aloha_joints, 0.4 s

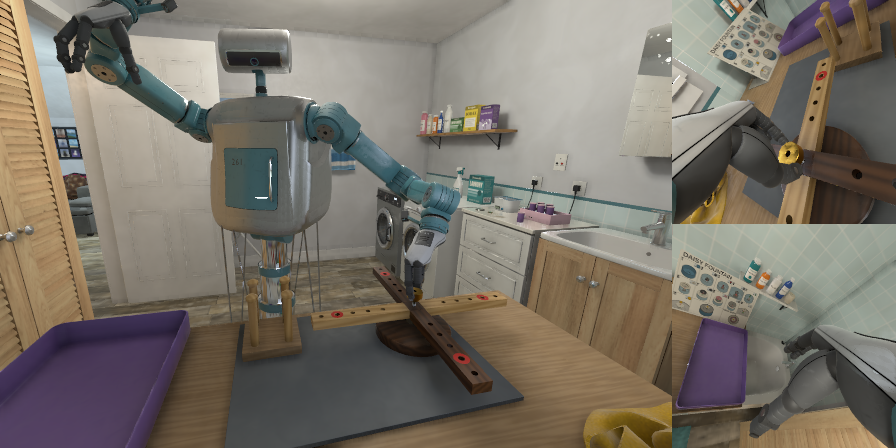R joints 123 20 -79 88 -96 99 -113, 469 -57 570, 0 0 -100, 100 0 0, 96, tips 15 -12 123, 21 106 124, 4 106 125. L joints -35 41 43 102 74 -62 -37, 275 541 117, 1 0 -100, -98 19 -1, 17, tips 15 -25 124, 15 -69 125, 6 -45 63. Torso joints 459. Base. Camera 914 590 431, -91 -34 -25, -35 94 0
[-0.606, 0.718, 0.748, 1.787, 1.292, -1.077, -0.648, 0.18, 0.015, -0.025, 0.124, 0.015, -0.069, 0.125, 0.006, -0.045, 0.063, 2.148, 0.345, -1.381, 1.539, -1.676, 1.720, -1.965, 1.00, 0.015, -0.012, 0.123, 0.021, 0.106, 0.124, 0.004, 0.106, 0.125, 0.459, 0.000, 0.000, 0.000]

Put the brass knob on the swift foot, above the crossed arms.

[-0.597, 0.704, 0.729, 1.765, 1.291, -1.054, -0.677, 0.02, 0.016, -0.037, 0.121, 0.017, -0.058, 0.122, 0.006, -0.045, 0.063, 2.148, 0.346, -1.381, 1.540, -1.676, 1.720, -1.965, 1.00, 0.015, -0.012, 0.123, 0.021, 0.106, 0.124, 0.004, 0.106, 0.125, 0.459, 0.000, 0.000, 0.000]
